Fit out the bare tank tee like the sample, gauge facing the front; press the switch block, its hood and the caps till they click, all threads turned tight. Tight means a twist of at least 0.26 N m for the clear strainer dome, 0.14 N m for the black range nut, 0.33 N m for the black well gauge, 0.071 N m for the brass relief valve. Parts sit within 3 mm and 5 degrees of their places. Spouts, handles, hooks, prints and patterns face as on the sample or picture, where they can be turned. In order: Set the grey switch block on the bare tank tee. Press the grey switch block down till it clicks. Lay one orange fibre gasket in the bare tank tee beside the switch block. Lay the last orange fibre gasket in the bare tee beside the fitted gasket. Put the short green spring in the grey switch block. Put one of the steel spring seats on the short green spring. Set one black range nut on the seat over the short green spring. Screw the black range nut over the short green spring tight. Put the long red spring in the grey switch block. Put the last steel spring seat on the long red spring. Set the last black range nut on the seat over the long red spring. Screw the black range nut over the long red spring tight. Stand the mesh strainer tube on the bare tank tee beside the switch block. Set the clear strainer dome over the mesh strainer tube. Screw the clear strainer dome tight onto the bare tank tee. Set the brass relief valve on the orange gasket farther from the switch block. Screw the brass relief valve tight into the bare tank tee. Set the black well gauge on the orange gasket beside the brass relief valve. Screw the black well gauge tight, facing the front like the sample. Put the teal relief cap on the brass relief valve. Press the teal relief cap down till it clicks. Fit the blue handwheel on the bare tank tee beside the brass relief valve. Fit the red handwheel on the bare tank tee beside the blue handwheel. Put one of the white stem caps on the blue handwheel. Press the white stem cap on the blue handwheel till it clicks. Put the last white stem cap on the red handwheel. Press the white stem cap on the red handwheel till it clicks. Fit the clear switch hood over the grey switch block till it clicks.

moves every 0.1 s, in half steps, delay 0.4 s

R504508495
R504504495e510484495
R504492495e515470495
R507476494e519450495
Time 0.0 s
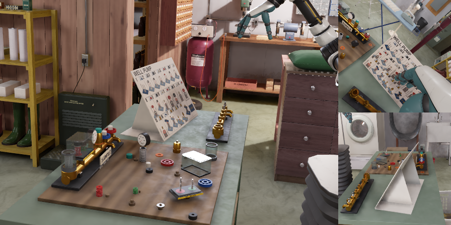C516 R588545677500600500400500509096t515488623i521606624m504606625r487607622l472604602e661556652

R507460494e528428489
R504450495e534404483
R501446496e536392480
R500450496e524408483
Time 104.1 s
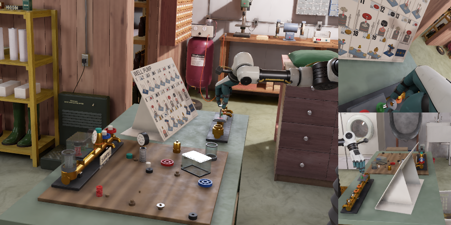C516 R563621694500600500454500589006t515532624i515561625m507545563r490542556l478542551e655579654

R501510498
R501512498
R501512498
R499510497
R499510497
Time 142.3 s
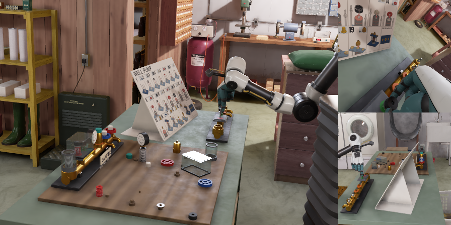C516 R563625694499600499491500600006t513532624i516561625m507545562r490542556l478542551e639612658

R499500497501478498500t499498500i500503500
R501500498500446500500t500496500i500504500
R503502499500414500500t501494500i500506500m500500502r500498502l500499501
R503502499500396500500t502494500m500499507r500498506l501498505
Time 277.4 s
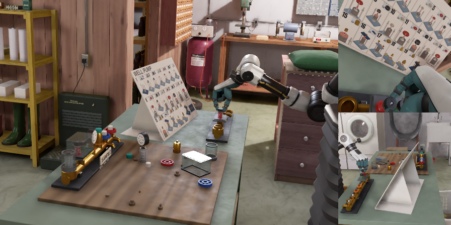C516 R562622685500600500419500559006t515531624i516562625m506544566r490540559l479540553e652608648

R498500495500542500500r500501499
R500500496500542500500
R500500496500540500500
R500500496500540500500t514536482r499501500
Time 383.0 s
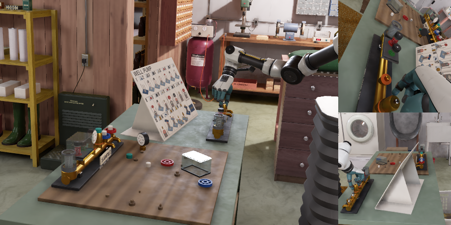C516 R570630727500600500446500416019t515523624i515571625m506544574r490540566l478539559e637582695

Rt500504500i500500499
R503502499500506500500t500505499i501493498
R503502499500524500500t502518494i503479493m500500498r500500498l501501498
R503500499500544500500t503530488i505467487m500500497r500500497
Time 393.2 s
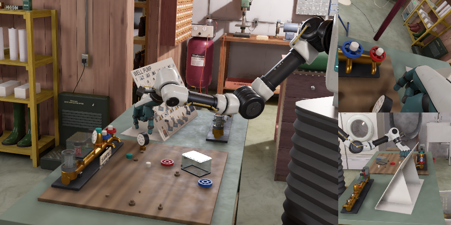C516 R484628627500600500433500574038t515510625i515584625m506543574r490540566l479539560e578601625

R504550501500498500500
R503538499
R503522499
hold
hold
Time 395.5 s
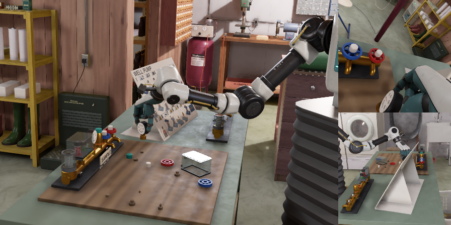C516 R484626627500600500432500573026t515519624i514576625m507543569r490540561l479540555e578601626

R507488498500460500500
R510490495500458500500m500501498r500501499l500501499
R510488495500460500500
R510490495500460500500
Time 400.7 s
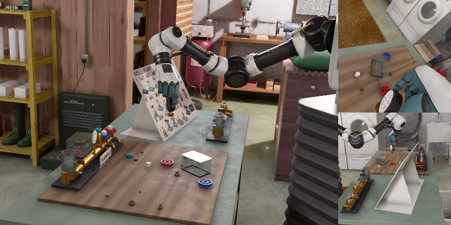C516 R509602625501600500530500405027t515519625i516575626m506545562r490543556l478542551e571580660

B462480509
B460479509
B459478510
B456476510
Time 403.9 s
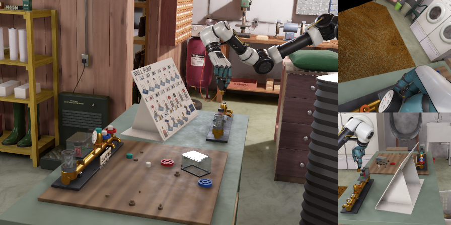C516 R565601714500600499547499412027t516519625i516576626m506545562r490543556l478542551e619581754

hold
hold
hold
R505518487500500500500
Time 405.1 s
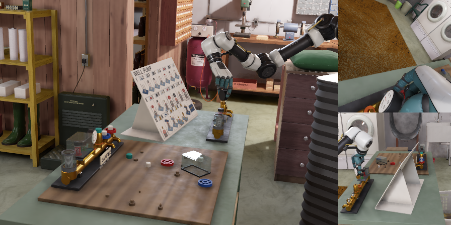C516 R567614712500600499547500412027t516519625i516576626m506545562r490543556l478542551e623587755

hold
hold
hold
hold
R499506491
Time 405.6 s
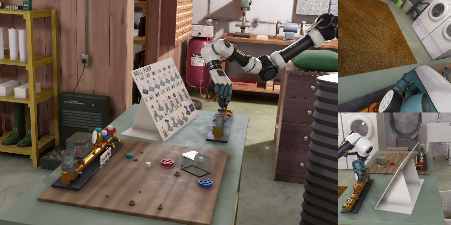C516 R567620712499600499547500412027t516519625i516576626m506545562r490543556l478542551e625589754

R498508489
hold
R499508491
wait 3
R500508496503498499500
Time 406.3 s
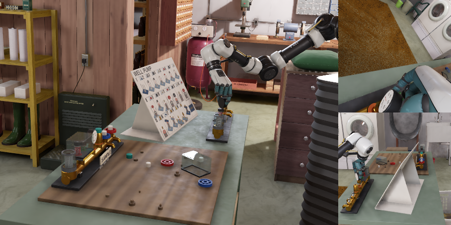C516 R567620711499600499547500412027t516519625i516576626m506545562r490543556l478542551e624589753

R499510497503496497500
R500514500503494497500
R500516500
R501518498
R500516496
R500516494
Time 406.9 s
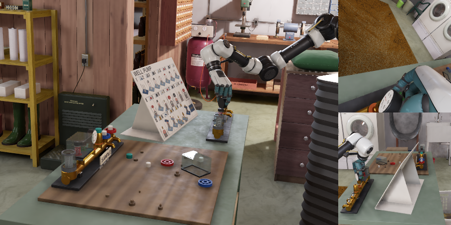C516 R566621711500600500548500412027t516519625i516576626m506545562r490543556l478542551e624589752

R500516494
R500516494
hold
Rt501523495
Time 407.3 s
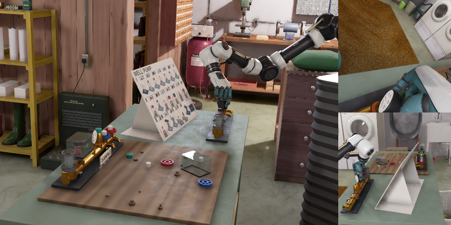C516 R566623712500600501549500413027t516519625i516576626m506545562r490543556l478542551e625590752

R500498496500500500500
hold
hold
hold
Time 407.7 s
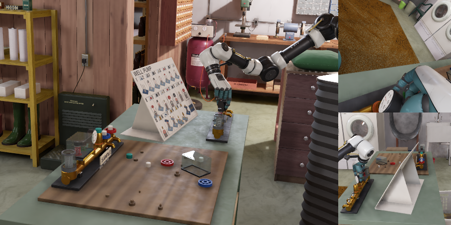C516 R567625712500600500549500413027t516519625i516575625m506545562r490543556l478542551e625590752

hold
R500502494
R498506493503520499500t502530492i503470491
R498508495502560501500t502531491i503468490
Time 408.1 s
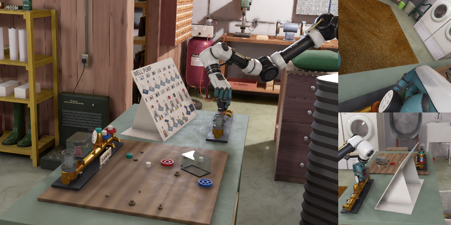C516 R567624712501600500549500413027t516519625i516575626m506545562r490543556l478542551e625590753

R500508496502590501500t502533490i503467489
R502508494500598500500
R502510490499598502500
R500512489499596502500
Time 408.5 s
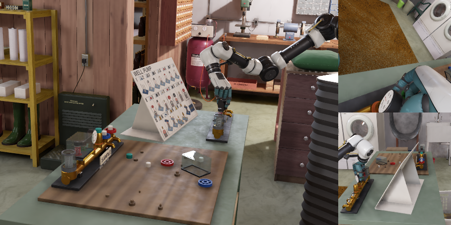C516 R566624712500600500545500411026t516519625i516575626m506545562r490543556l478542551e625590754

R500512489499598502500
R498510489499602502500
R498508489500606504500
R497508492500606504500
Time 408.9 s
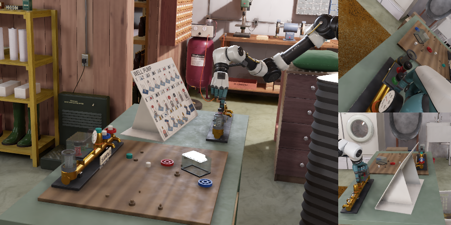C516 R566624712500600500481500402026t516519625i514575625m506545562r490543556l478542551e634595771

R496508494500608504500
R496508494502608505500
R497508497503608503500
R499508497504608501500t501532490
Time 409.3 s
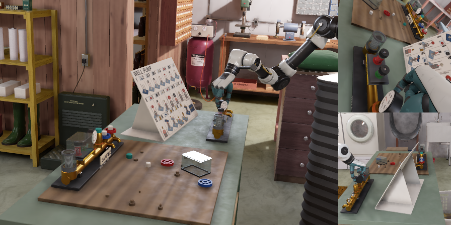C516 R567624712499600500421499438026t516519625i514575625m506545562r490543556l478542551e645605766

R498508499502610501500
R499508497501610503500
R499506497501600503500
R499506497502564501500
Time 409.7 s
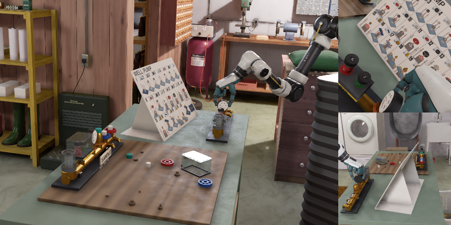C516 R567624712498600500400498508026t516519625i514575625m506545562r490543556l478542551e654613740

R499506497503526499500
hold
hold
R497506497t500531491i505468490
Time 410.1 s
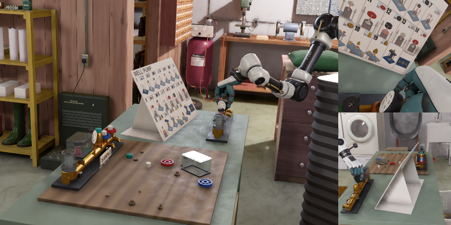C516 R568624712497600502432497573026t515519625i514575625m506545562r490543556l478542551e652608722

R495508496496500499500t500515497i503484497
R493508497493498495500t501500500i500501500
R494508498495492496500t501498500i500502500
R495506496499480497500t501496500i500504500
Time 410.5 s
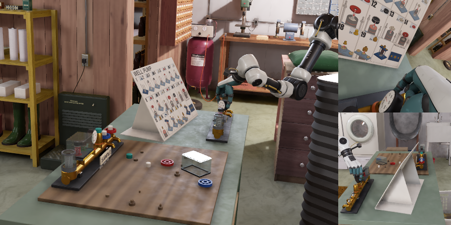C516 R568624712498600503440496580026t515519625i514575625m506545562r490543556l478542551e650606720

R498508495501448498500t500493500i500507500m500499503r500498502l500499502
R498508495501414498500i500505500m500498507r500499504l500499503
R498508495501394498500t500498500i501502500m500499508r500497504l501497504
R498506493500390500500t500501500i501499500m500499507r500499506l501499505
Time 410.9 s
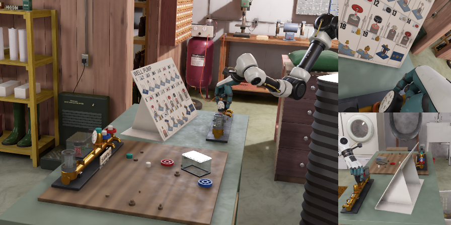C516 R567624712500600500438500579030t515516625i514577625m506545562r490543556l478542551e649606721

R497508490500390500500m500500505r500500504
R495508490500390500500r500500504l500500503
R496508488501392498500m500500502
R498508489499392497500r500500502l500500502
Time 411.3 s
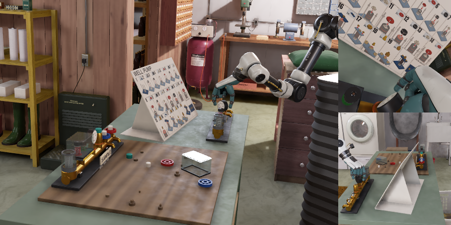C516 R567625712501600501412501547038t515510625i514582625m507543567r490542559l478541553e653611732

R500508489500394496500
R499506491500396496500r500500501
R497506492499398497500
R496506494499400497500
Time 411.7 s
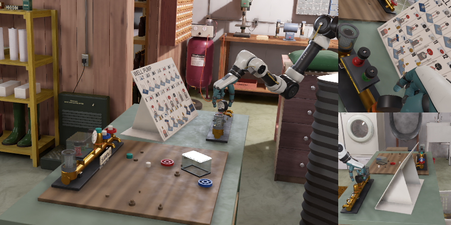C516 R566625712501600503407502463035t515512625i515581625m506543573r490540564l478539558e649610754

R497504497501398498500
R497504497501398496500
R499504497501396496500
R500506494501392496500
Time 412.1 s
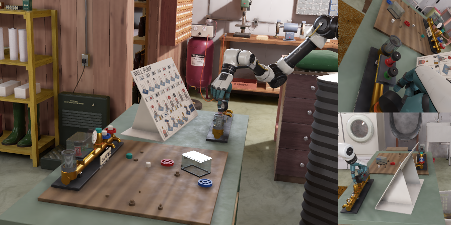C516 R567625712501600504455504411035t515512625i515581625m506543574r490540566l478539559e638599769

R501504492499416497500
R503504493499454497500
R501504496
hold
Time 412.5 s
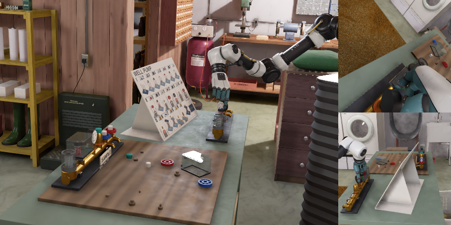C516 R567624712499600504524504403036t515512625i515582625m506543574r490540566l478539559e628593759

hold
Rt499504500i500495500
R499506491
R499506491503502499500t500504500i500495500
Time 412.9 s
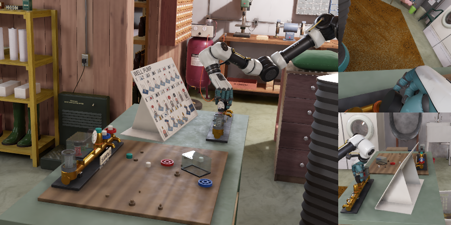C516 R567624712499600503558503419035t515512625i515581625m506543574r490540566l478539559e624589749

R500506494t500504500i500501500
Rt500504500i500501500
R500506496500506500500t500505500
R500506496499542502500t501505499i501494499
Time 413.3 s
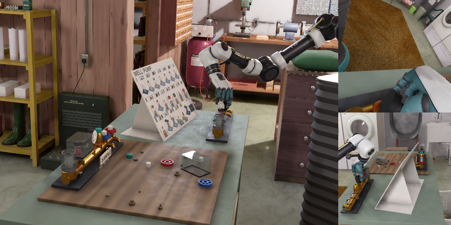C516 R567624712499600503558503419033t515513625i515579625m506543574r490540566l478539559e624589748

R500508494501582503500t502517497i502482497m500500498r500500498l501500498
R500508494500602500500t503527493i503471493m500500497r500500497
R502510490498604499500t503530491i503468491m500500497l501500497
R501512487500602500500t504531491i504467491m500500497r500500497
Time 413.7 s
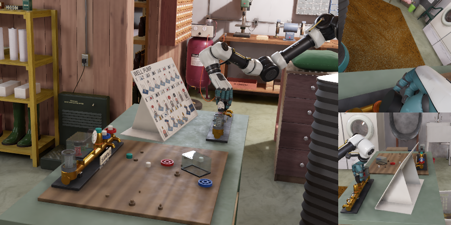C516 R567624712499600504557504418029t515517625i515579625m506543574r490540566l478539559e624590749

R499512487499602502500m500500497r500500497l501500498
R497512486499604502500m500500497l500500498
R496512488499606502500m500500497r500500497l500500498
R496512488500606504500
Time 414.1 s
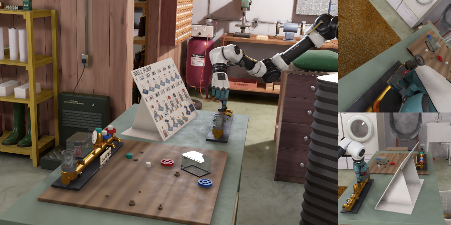C516 R567624712500600504497504400025t514520624i514577625m507543571r490540563l479540557e632594766

R495512490500610504500m500500497r500501497l500501498
R495510492500614504500
R497510492501616503500
R498510495501616503500t506531490m500501498r500501498l500501498
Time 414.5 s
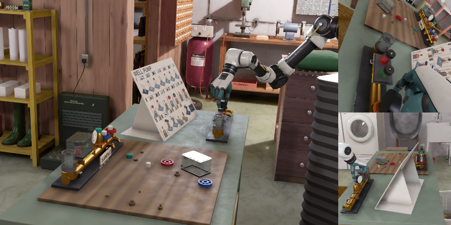C516 R567624712502600502431503427025t514520624i515576625m507543568r490540560l479540555e642603767

R498508495501616503500
R497508497501614503500
R498508495501616503500m500501499r499502499
R498506495503592503500
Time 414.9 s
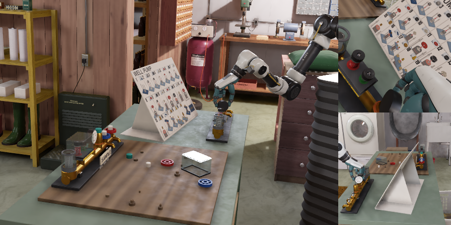C516 R567624712502600500400502495025t513520624i516576625m507543565r490541558l478541553e652612744

R498506495502550501500
hold
hold
hold
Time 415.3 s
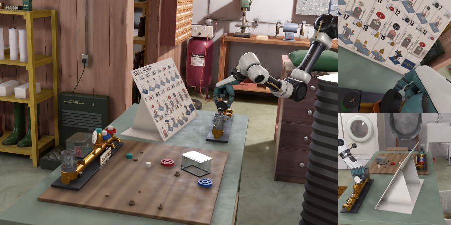C516 R567624712501600499426501568025t514520624i515576626m507544563r490542556l478541551e651608724

R498506495504500501500t503516497i501483497
R498506493507500503500t499500500i500500501
R498506495506494502500t500498500i500502500
R498506495504480501500t500496500i501504500
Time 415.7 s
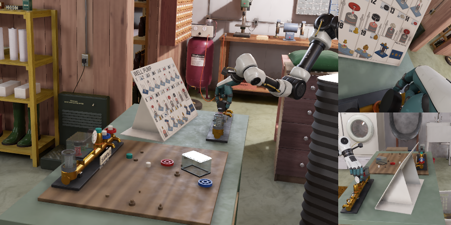C516 R567624712500600499442501582025t514520624i515576626m507545563r490543556l478541551e649605720

R497508497502446501500t501492500i501506499m500499503r500499502l500499501
R499510497501414498500t501492500i500505499m500499507r501496503l501497503
R499508497501396498500t501496500i499500499m500498507r500499505l501498505
R498506495500390500500i499498500m500499507r500499504l501499503
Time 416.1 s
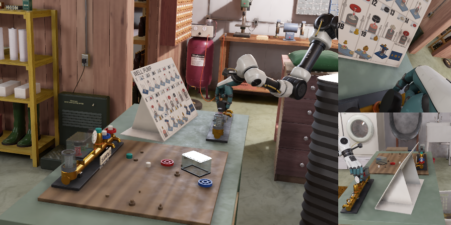C516 R567624712499600502441498581028t513518624i515578626m507545563r490543556l478541551e649606720

R497508492500390500500t501501500m500500505r500501505l500500502
R497508490501390498500t500501500r500499505l500500502
R498508489501390498500
R498508489501388498500m500500501r500500502l501500502
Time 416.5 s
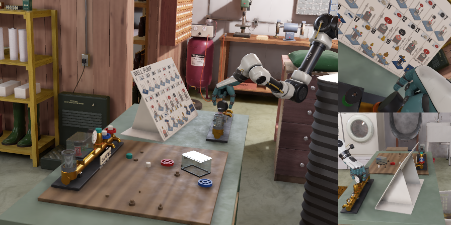C516 R567625712499600502409498541037t515511624i515583625m507544569r490540559l478539554e654611730

R499508491500392496500r500500501l501500502
R499506491500392496500
R498506493500398496500l500500502
R496506494499402497500
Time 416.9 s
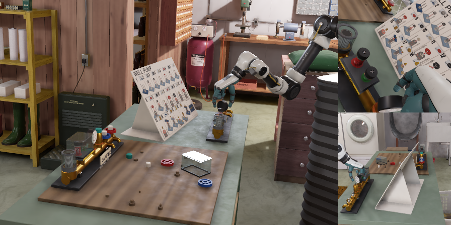C516 R567625712498600502406498466036t515512624i515581625m507543573r490540565l478539557e651611754

R495506496499404497500
R497504497501402496500
R497504497501398496500
R500504496501394496500
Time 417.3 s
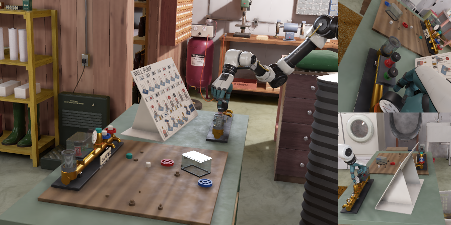C516 R567625711499600501447500415035t515512624i515581625m507543574r490540566l479539559e639599771

R500504494501410498500
R503504493501446498500
hold
hold
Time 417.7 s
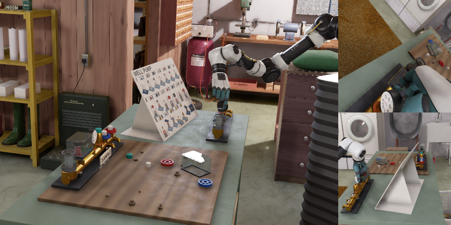C516 R567625712499600501520501402035t515512624i515581625m507543574r490540566l479539560e629593762

hold
hold
hold
R499506491t500505500i500495500
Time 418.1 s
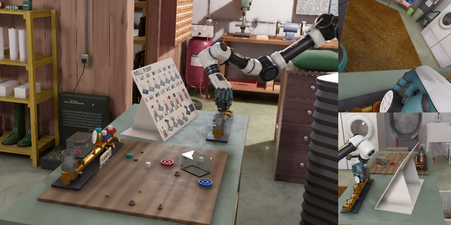C516 R567625712500600501558501419035t515512624i515581625m507543574r490540566l479539560e624589750

hold
Rt500505500i500495500
R500504494t500504500i500495500
R500504494501502498500t501500500i500498500
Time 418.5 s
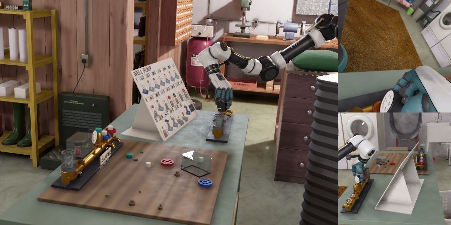C516 R567625712500600501558501418035t515512624i515581625m507543574r490540566l479539560e624589749

R500506496500508500500t501511499i502488498m500500499r500500499l500500499
R499506497502546501500t502524495i503477494m500500497r500500497l501500497
R500508496502586501500t503532492i504469491
R500508494499602502500t503530492m500500497r500500497l501501497
